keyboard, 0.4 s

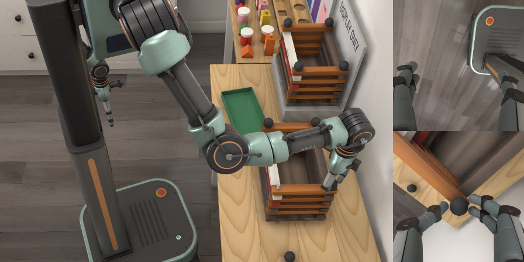R 378 1063 700, 0 100 0, 65 0 76, 33, tips 0 -25 145, 12 25 146, -12 24 146. L -348 1367 1242, 0 100 0, 36 0 -93, 126, tips 0 75 145, 12 -74 147, -12 -74 147. Base. Camera 2044, 1 77 64, 100 -1 0

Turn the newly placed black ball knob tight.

R> d2 s1 q49
